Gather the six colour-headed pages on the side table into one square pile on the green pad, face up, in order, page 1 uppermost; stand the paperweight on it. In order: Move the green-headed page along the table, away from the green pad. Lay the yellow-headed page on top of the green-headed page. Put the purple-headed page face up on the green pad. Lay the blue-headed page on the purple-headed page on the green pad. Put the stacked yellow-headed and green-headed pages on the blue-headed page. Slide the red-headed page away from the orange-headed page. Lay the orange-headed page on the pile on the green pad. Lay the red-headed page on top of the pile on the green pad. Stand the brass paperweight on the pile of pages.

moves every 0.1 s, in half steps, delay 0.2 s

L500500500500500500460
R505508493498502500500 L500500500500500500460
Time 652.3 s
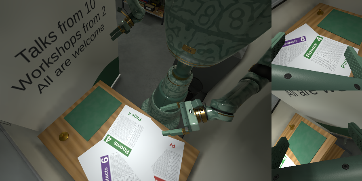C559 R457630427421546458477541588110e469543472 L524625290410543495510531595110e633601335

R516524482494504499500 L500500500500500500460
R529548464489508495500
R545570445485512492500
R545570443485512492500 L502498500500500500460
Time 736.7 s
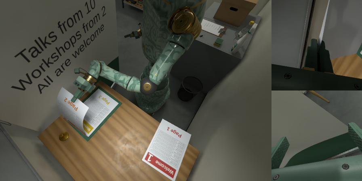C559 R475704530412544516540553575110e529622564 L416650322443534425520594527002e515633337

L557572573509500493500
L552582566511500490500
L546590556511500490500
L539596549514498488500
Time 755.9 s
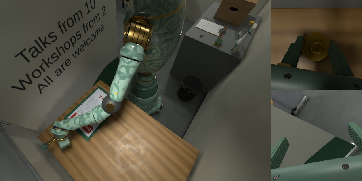C559 R489704530427544551568553551110e553622539 L385707273466590473438500578048e467634313

L500498500500500500460
L500500500500500500460
L500500500500500500460
L502500500500500500479
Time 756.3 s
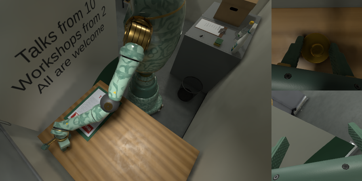C559 R489704530427544551568553551110e553622539 L384707273466590473438500578030e467634313

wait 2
L500500500
L500496502
L505472507
L513446518
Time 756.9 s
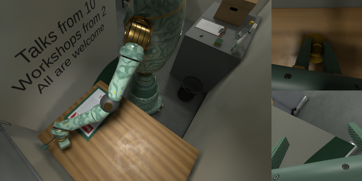C559 R489704530427544551568553551110e552622539 L384707273466590473438500578021e467634313

L528440543500500502500
L544452569e578510479
L556474585
L559490589
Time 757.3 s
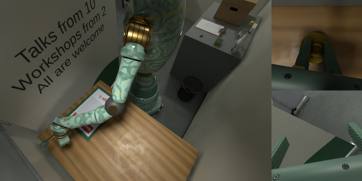C559 R489704530427544552568553551110e553622539 L389698279466590473438500578021e479634308

L559498591500500500500
L559498591e558520512
L561498592e555524519
L561500592e552524523
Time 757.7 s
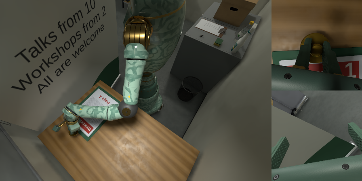C559 R489704530427544552568553551110e553622539 L401696298465590472438500578021e493638308

L559500593e548522526
L559500591e545522530
L554506583e539524533
L546516570
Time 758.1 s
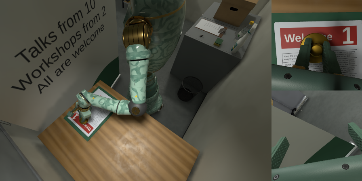C559 R489704530427544552568553551110e553622539 L412696314466590473438500578021e501641312

L531532548
L516542526
L508538511
L503522504
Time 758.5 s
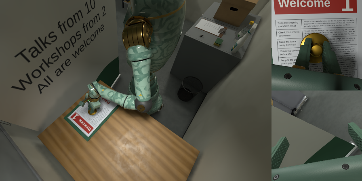C559 R489704530427544551568553551110e553622539 L422701329466590473438500578021e508646319

L502508502
hold
hold
hold
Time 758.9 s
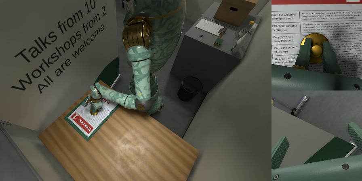C559 R489704530427544551568553551110e553622539 L422706330466590473438500578021e508646319

L500502498500500500521
hold
hold
hold
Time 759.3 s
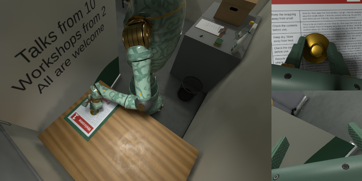C559 R489704530427544551568553551110e553622539 L422706330466590473438500578041e508646319

L503482504
L511454507
L520430497
L529418478e531476477
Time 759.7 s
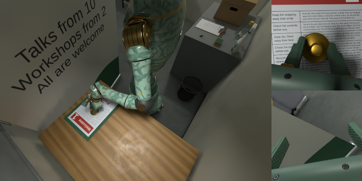C559 R489704530427544552568553551110e553622539 L423702330466590473438500578042e509646319

L538426450e542462466
L540444424502500498500e548446453
L541460405
L539468402
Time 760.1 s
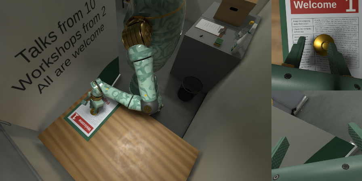C559 R489704530427544551568553551110e552622539 L430687321466590473438500579042e517638312

L536472410e547444473
L530476425500498498500e539460487
L521484449
L509492475
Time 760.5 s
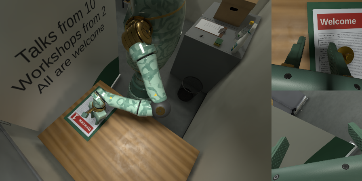C559 R489704530427544552568553551110e553622539 L437681303467591474438499578042e527626305

hold
L500500500
hold
hold
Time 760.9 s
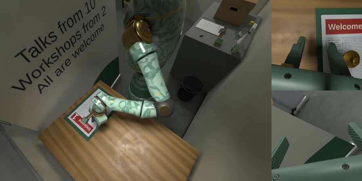C559 R489704530427544551568553551110e553622539 L438680300467591474438500578042e528624304

hold
hold
hold
hold
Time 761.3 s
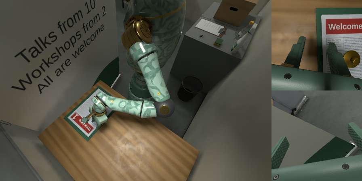C559 R489704530427544551568553551110e553622539 L439680300467591474438500578042e528624305

hold
hold
hold
hold
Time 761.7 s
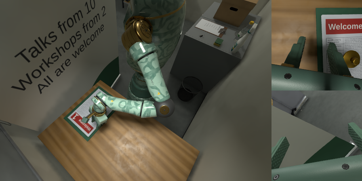C559 R489704530427544551568553551110e553622539 L439680300467591474438500578042e528624305

done
